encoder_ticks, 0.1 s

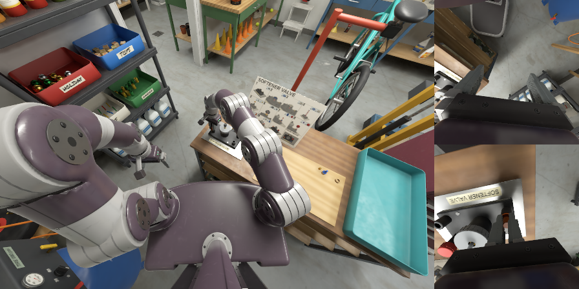R joints -22 69 9 57 0 46 56, 552 10 89, 0 0 -100, 57 82 0, 13. L joints 19 -19 31 137 0 31 -19, 236 248 280, 0 0 -100, 0 100 0, 94. Torso joints 847. Base. Camera 9 -1 855, 48 -1 -88, -3 -100 0
1798,2830,2150,2691,2052,2569,2688,13,2261,1831,2399,3609,2049,2401,1833,94,847,0,0,2048

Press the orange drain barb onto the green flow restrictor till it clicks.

1798,2827,2148,2692,2052,2574,2688,23,2262,1830,2401,3611,2049,2398,1832,94,848,0,0,2048
